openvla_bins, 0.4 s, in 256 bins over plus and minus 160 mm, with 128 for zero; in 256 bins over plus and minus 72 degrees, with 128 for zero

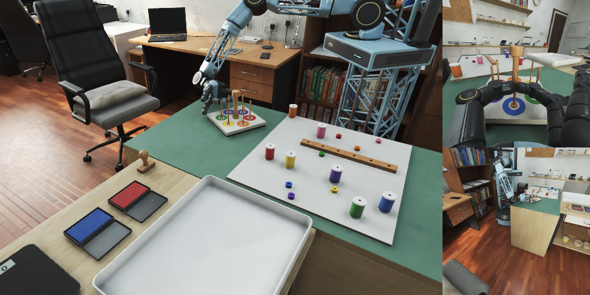R 31 -206 1262, 45 49 -75, -89 26 -37, 0, tips 0 -13 159, 30 117 164, 0 7 161, -30 116 164. Base. Camera 1390, -2 -83 -56

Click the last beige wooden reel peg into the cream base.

127 127 128 128 128 128 15 128 123 128 128 133 124 128 134 127 128 132 125 128 128 128
